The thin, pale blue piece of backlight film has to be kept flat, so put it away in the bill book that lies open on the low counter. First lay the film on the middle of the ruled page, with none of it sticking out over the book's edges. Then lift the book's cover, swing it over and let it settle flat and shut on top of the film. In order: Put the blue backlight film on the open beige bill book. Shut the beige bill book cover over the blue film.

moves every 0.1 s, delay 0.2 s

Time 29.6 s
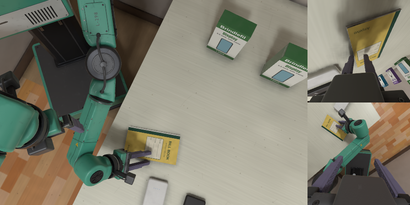C578 R453645261500600500406500465080e385598281 L499734251565574515517466592024e469665312

L497487498500501499515
L493478499498501498500e513501502
L488468499495501496540
L482463502491502494529
L477465505490502493515
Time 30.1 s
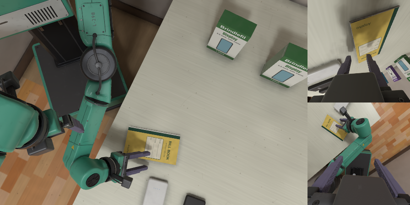C578 R453645261500600500406500465080e385598281 L497729249567573514517467593039e469664311

L480474506491501494500
L487483504494501495500
L493491503
hold
hold
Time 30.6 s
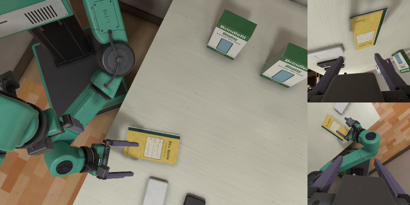C578 R453644261500600500406500465080e385598281 L488714250574568500518480596080e478667315

hold
hold
hold
hold
hold
